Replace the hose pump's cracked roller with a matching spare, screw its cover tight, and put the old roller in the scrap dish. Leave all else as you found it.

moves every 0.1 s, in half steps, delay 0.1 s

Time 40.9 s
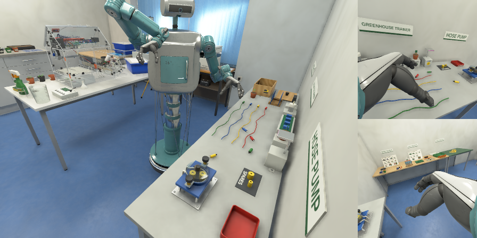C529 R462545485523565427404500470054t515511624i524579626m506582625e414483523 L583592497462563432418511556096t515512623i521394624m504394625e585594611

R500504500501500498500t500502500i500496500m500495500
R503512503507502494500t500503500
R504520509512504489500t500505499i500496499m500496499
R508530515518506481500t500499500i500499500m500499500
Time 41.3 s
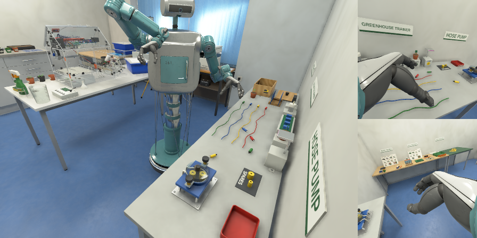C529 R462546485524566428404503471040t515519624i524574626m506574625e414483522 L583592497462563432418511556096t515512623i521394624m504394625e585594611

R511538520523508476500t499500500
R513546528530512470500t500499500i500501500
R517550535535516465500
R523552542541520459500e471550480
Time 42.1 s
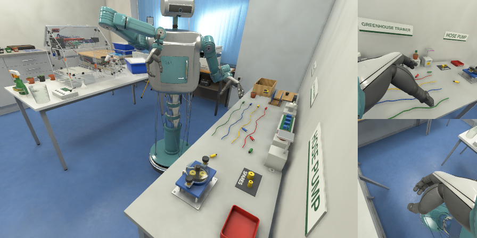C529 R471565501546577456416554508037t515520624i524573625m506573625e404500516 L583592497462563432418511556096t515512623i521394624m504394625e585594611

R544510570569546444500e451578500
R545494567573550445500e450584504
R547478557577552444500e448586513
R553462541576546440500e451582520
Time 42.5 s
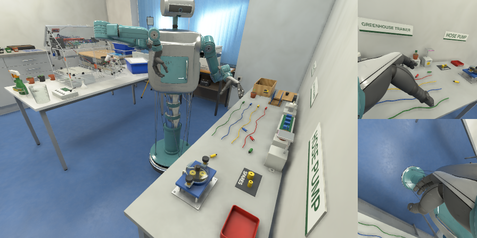C529 R481567516564572474452565560037t515520624i524573625m506573625e394515515 L583592497462563432418511556096t515512623i521394624m504394625e585594611

R563452515567538430500e458588523
R572444484548530420500e467584525
R569444461531528416500e475586525
R555438447524532420500
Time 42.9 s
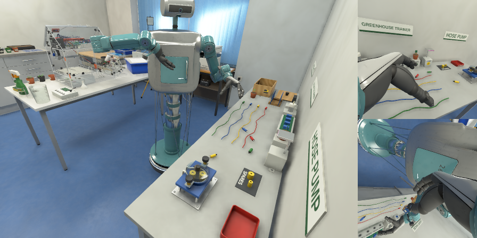C529 R494557520587545481501538592037t515520624i524573625m506573625e386533519 L583592497462563432418511556096t515512623i521394624m504394625e585594611

R535436448528534427500
R513432454536536436500
R494432452543536442500
R476442444547538447500
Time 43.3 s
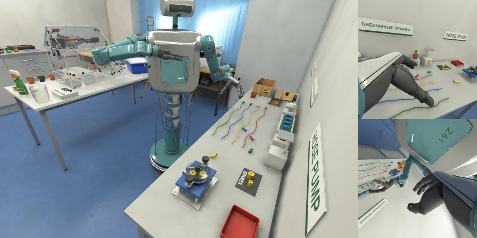C529 R502542509593503463537508593037t515520624i524573625m506573625e383549525 L583592497462563432418511556096t515512623i521394624m504394625e584594611

R461458431550540451500
R448476422551544457500
R437496419553544462500
R427518419552546469500
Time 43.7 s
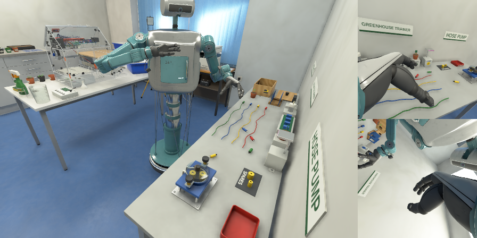C529 R494532494577492437556461573037t515520624i524573625m506573625e381564535 L583592497462563432418511556096t515512623i521394624m504394625e584594611

R419540423553546475500
R413556431553544481500
R412570441554542487500e488534567
R412582453553540491500
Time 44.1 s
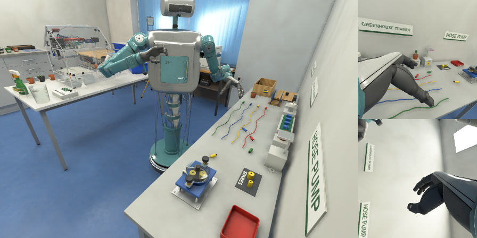C529 R477540478553509415563429532037t515520624i524573625m506573625e379573548 L583592497462563432418511556096t515512623i521394624m504394625e584594611

R416594467552536495500
R415596482550534496500e492518568
R420598495551530498500e495516565
R428596507548526503500e494510561
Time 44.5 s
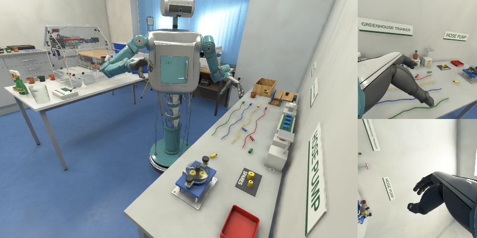C529 R457560470531540414561422486037t515520624i524573625m506573625e376578562 L583592497462563432418511556096t515512623i521394624m504394625e585594611

R432592517546522503500e493504557
R438586525542520504500e494500553
R446578530540516505500e495498547
R451568535536514506500e496494542
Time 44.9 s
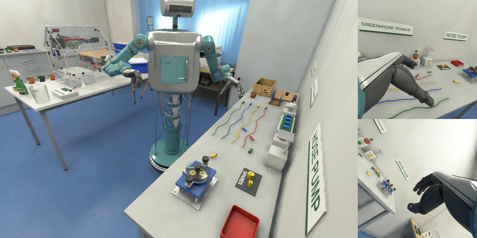C529 R442580474517567428557433452037t515520624i524573625m506573625e375578574 L583592497462563432418511556096t515512623i521394624m504394625e585594611

R457562535534512504500e495494538
R463552536530510505500e495492532
R469544534526506504500e496492528
R477536530521504503500e496492524
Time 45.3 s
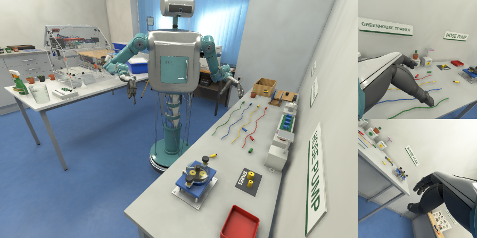C529 R433594482510583445554450432037t515520624i524573625m506573625e374577582 L583592497462563432418511556096t515512623i521394624m504394625e585594611

R481530525517504504500e496494517
R486520518513504503500e499498513
R491512513509502502500
R496506507
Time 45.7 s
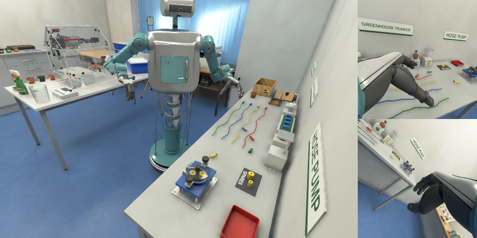C529 R429600488506590456553460425037t515520624i524573625m506573625e373576587 L583592497462563432418511556096t515512623i521394624m504394625e584594611

hold
hold
R500500498
B502498503
B507494510
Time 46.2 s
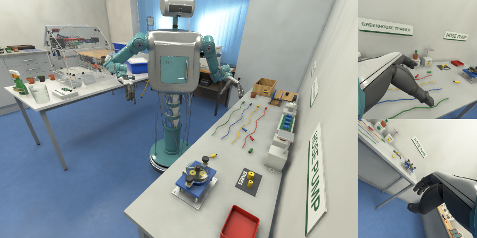C529 R428601489506591458553461424037t515520624i524573625m506573625e373575587 L583592497462563432418511556096t515512623i521394624m504394625e584594611

B514489519
B521484527
B527479534
B533474542
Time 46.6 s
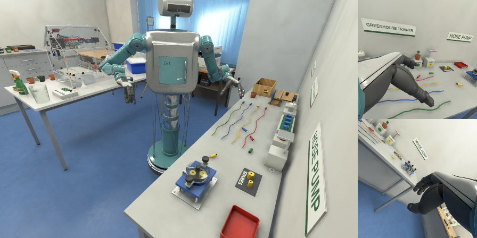C529 R430601478509591458557461428037t515520624i524573625m506573625e369575575 L584592496467563430414511550096t515512623i521394624m504394625e579594610

B538471549
R498502499 B543468555
B547465560
B550463564
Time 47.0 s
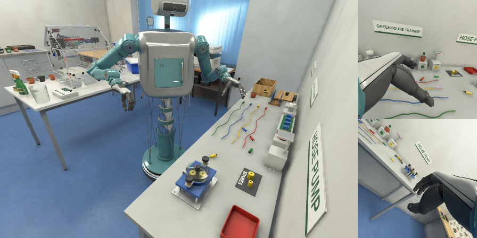C529 R436601451515591460568461438037t515520624i524573625m506573625e362575541 L586592492478563425408511537096t515512623i521394624m504394625e565594605

B553461567
B555460570
B557459572
R502500500 B557459573
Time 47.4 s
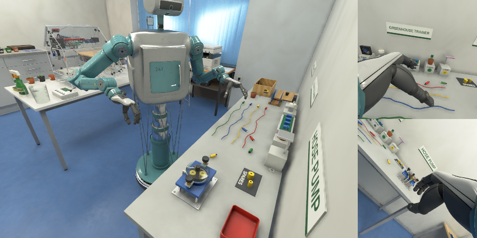C529 R451601417523591464579461453037t515520624i524573625m506573625e360575491 L589592489494563422402511517096t515512623i521394624m504394625e546594595

B557459572
B555460570
B553461568
B551463565
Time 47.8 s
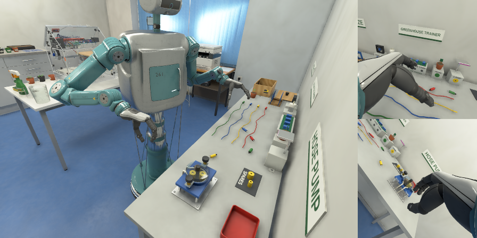C529 R474601386530591470588461471037t515520624i524573625m506573625e369575438 L593592486511563423401511495096t515512623i521394624m504394625e528594580

B548465561
B543468556
B538471550
B533475543
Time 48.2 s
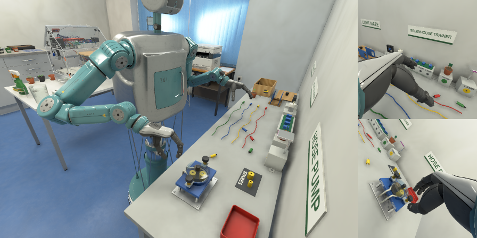C529 R498602365535591476591462487037t515520624i524573625m506573625e387575395 L597592484525563426403511477096t515512623i521394624m504394625e516594565

B528479535
B522483528
B515487520
B508493512
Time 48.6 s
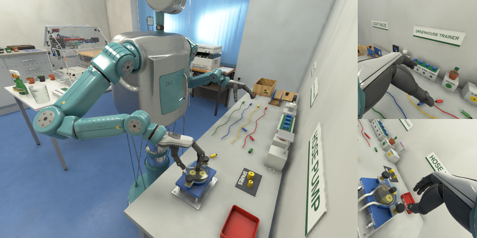C529 R514602355537591480592462497037t515520624i524573625m506573625e401575372 L600592483532563429406511468096t515512623i521394624m504394625e510594554

hold
hold
hold
hold
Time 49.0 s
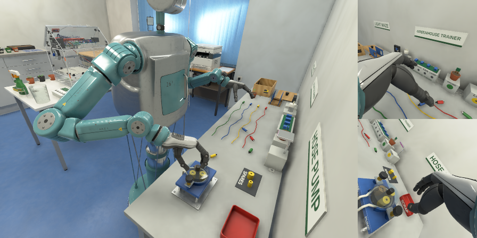C529 R515601354537591480592461498037t515520624i524573625m506573625e404575368 L600592484533563430407511466096t515512623i521394624m504394625e509594553

hold
hold
R500504500509516502500
R498508499520534505500
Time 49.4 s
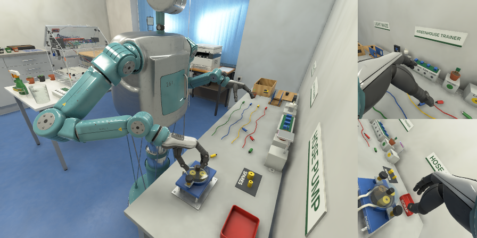C529 R515601354537591480592462497037t515520624i524573625m506573625e403575368 L600592484533563430407511466096t515512623i521394624m504394625e509594553

R498512499527552510500
R496516499532564515500
R496516499531572517500
R497516497529574518500
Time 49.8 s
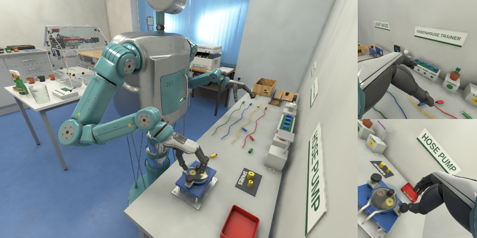C529 R514605354523596488585474454037t515520624i524573625m506573625e412589377 L600592484533563430407511466096t515512623i521394624m504394625e509594552

R497518497523574519500
R496518499520572522500
R496514499515560521500
R498510499510546516500
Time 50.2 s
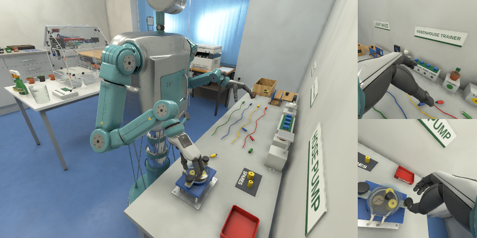C529 R513608354506600497552494415037t515520624i524573625m506573625e433600384 L600592484533563430407511466096t515512623i521394624m504394625e509594552

R498506499504526509500
hold
R498500500500500502500
hold
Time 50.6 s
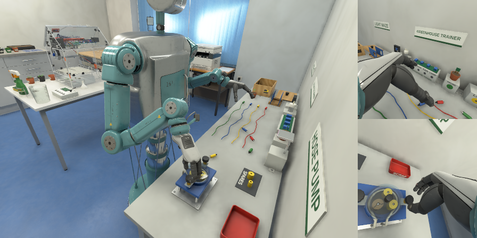C529 R512609354500600500538500407037t515520624i524573625m506573625e443602386 L600592484533563430407511466096t515512623i521394624m504394625e509594552

hold
R501514498
R501528498
R500532500
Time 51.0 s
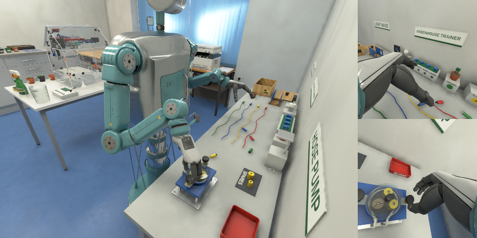C529 R512611354500600500538500408037t515520624i524573625m506573625e442602386 L600592484533563430407511466096t515512623i521394624m504394625e509594552

R500528500
R500518500
hold
hold
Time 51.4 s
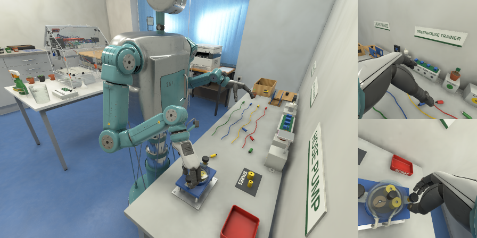C529 R512616354500600500538500407037t515520624i524573625m506573625e440602388 L600592484533563430407511466096t515512623i521394624m504394625e509594553

hold
R500498502t500504500i500496500m500495500
hold
R500498502t500504500i500496500m500495500
R500498500t500503500i500496500m500495500
Rt500503500i500496500m500495500
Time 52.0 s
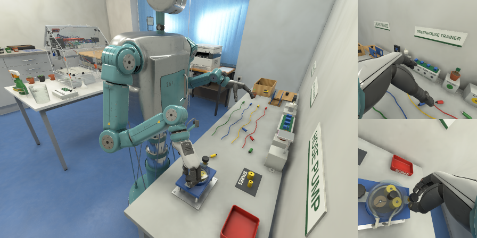C529 R512615354500600500538500408029t515524624i524569625m506568625e440602388 L600592484533563430407511466096t515512623i521394624m504394625e509594553

Rt500503500i500496500m500495500
Rt500503500i500496500m500499499
R500500500500496500500t500504500i500496500m500500499
R500500502500484500500i500501500
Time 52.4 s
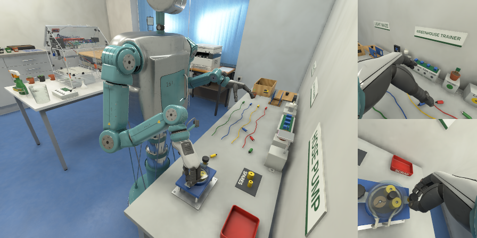C529 R512615354500600500538500408023t515527624i524565625m506564626e440602388 L600592484533563430407511466096t515512623i521394624m504394625e509594552

R498500500500466500500t500507499i499496499m500494499
R498502500500434500500t501516495i499491497m500490497e436472456
R500502500500404500500t502523491i498486495m500486494
R500500500502390500500i498487496m500488495
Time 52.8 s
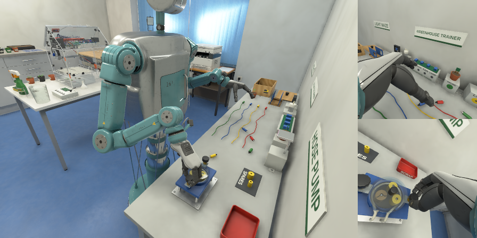C529 R512615354500600499560500420020t516529624i524565625m506564625e433600383 L600592484533563429406511466096t515512623i521394624m504394625e509594553

R500500500502386500500t501524492i498487496m499486495
R500500500502386500500e464428418
R498500500500388500500
R500500500500388500500e521448435
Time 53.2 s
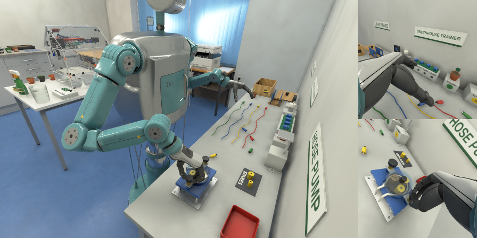C529 R512615354500600500599500488018t516530624i524563625m505563625e420586366 L600592484533563430406511466096t515512623i521394624m504394625e509594553

R500500498500388500500
R500500498502386500500e572482458
R500500500500386500500
R500500500500386500500
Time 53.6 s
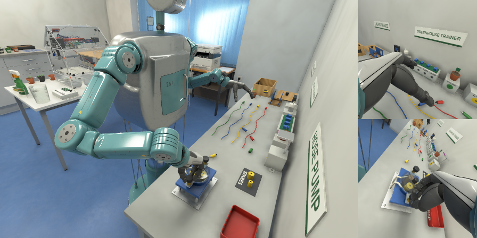C529 R512615354500600500577500564018t516530624i524563625m505563626e428577355 L600592484533563430407511466096t515512623i521394624m504394625e509594552

R500500500500386500500
R502500501500386500500e596464472
R502500501498386500500e586442465
R502500501498388500500e579432468
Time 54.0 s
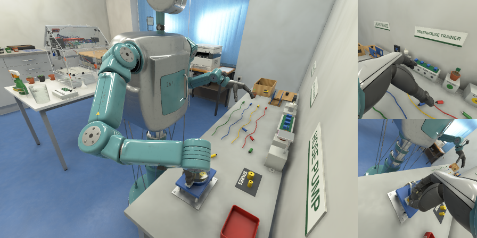C529 R512615354501600501506499600018t516529624i524563625m505562625e448573349 L600592484533563430407511466096t515512623i521394624m504394625e509594552

R500500502498388500500e575434478
R502500501500388500500e570434485
R500500500500392500500t500519494i499491497m500491496e559436488
R500500500500416500500t500506498i499497499m500497499e541450492
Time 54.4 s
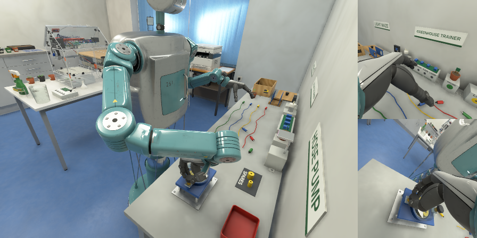C529 R512615354500600500432500573018t517529624i524563625m505562625e464560344 L600592484533563430407511466096t515512623i521394624m504394625e509594552

R500500500500446500500t500499500i500501500m500501500e524468496
R500500500500474500500t500499500i500501500m500501500
Rt500498500i500502500m500502500
Rt500498500i500502500m500502500
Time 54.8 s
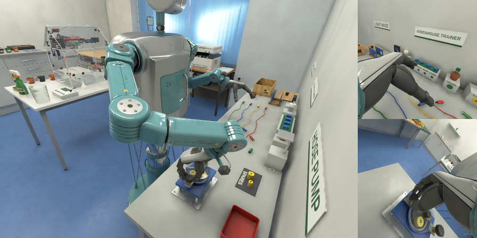C529 R512615354500600500407500537021t517528624i524565625m505564626e470552343 L600592484533563430407511466096t515512623i521394624m504394625e509594553

Rt500495500i500505500m500507500
Rt499496500m501507499
Rm501505500
Rt499499500
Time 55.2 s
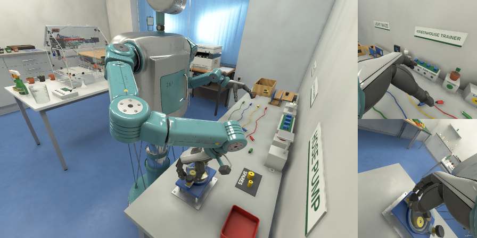C529 R512615354500600500407500536030t516524624i524569625m505570626e470552343 L600592484533563430407511466096t515512623i521394624m504394625e509594553

R500502500500508500500m501500500e500494498
R500502500500522500500e495488495
R500502500500550500500
R500502500500584500500e464496488
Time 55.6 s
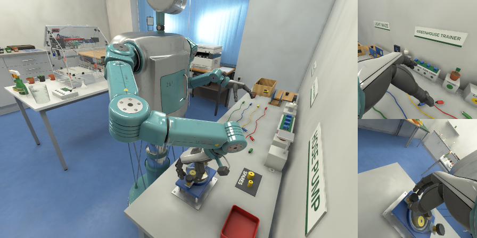C529 R513615354500600500410500543033t516523624i524570625m506571625e470551342 L600592484533563430407511466096t515512623i521394624m504394625e509594553

R498502500500604500500
R500498498500612498500
R500500498500612498500
R500500498502612500500
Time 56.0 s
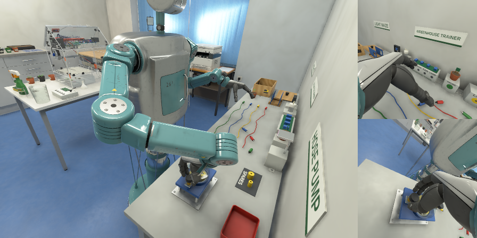C529 R512615354500600499457501590033t516523624i524570625m506571625e459551339 L600592484533563430406511466096t515512623i521394624m504394625e509594553

R498500500502612500500
R498498500500614498500
R498498500500612498500
R498500500501610498500
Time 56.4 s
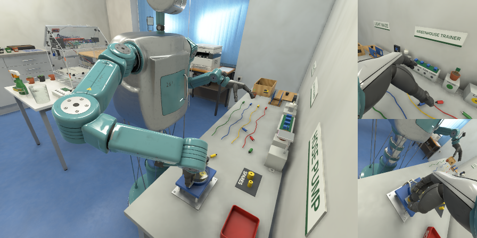C529 R512615354499600499536501593033t516523624i524570625m506571625e439550338 L600592484533563430406511466096t515512623i521394624m504394625e509594553

R498500500500600498500
R498500500500586498500
R500500502501576498500
R501500504502570500500
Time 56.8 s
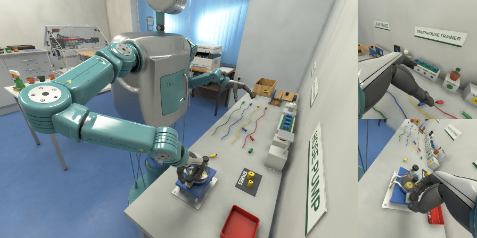C529 R512615353499600499589501546033t516523624i524570625m506571625e424544340 L600592484533563430406511466096t515512623i521394624m504394625e509594553

R499500504502570500500
R499500502500570500500e487512507
R500500500500574500500e494528508
R502500500500588500500
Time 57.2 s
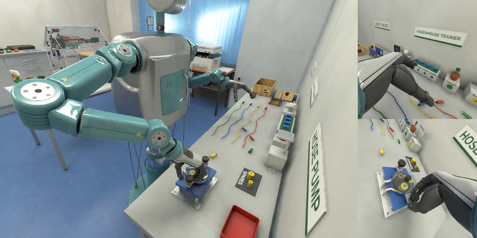C529 R512615354499600500600501497033t516523624i524570625m506571625e420544342 L600592484533563430407511466096t515512623i521394624m504394625e509594553

R502500500500604498500t499503500i500497500m500497500
R504498499498614499500t500505500i500495500m500495500
R504498499498610499500t500505500m500495500
R502498500498584500500t500505500i500495500m500495500
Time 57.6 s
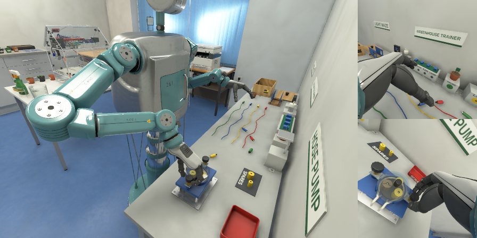C529 R512616354500600501574501433028t515525624i524568625m506569625e426555343 L600592484533563430407511466096t515512623i521394624m504394625e509594553

R500500500500554500500t500504500i500495500m500495500
R498500500500526500500t500504500i499500500m500500499
R498502500499506502500t501505498i499498499m500497498
R498502500499486502500t501511496i499495498m500495497
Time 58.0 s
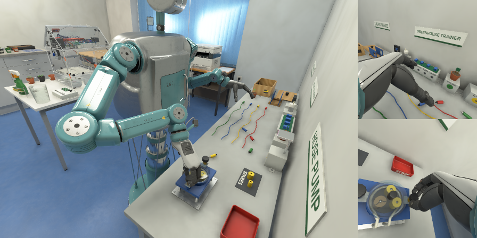C529 R512615354501600500539500408022t515528625i524564626m507566626e436566345 L600592484533563430407511466096t515512623i521394624m504394625e509594552

R500502498500466500500t501514495i499491497m499491497
R500500498500434500500
R498500499500404502500m500493498
R498500500500388502500t500514496m500494498
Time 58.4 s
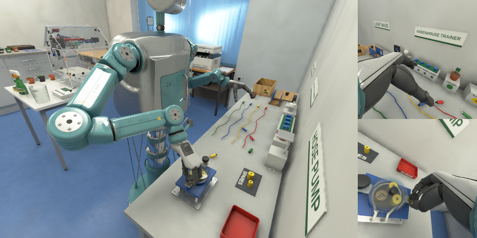C529 R512615354500600500560500420019t516530624i524564625m506564625e430561344 L600592484533563430407511466096t515512623i521394624m504394625e509594553

R498500500502388500500
R498500500501402498500
R498500499501416498500
R500500498500424500500
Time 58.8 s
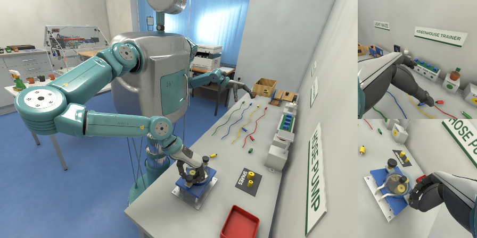C529 R512615354499600500599501483019t516530624i524564625m506565625e420547342 L600592484533563430407511466096t515512623i521394624m504394625e509594553

R500500498500426500500
R500500498500428500500
R500500498500426500500
R501500498500414500500e549518490
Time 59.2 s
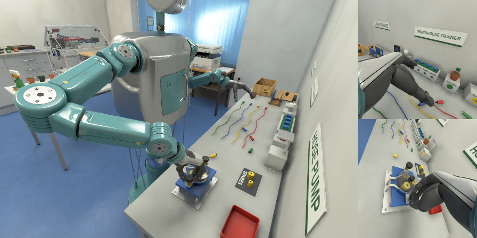C529 R512615354500600499593501536019t516530624i524564625m506565625e422546341 L600592484533563430407511466096t515512623i521394624m504394625e509594553

R502500500502398500500
R502500500502388500500
R502500500500386500500
R502500501498386500500
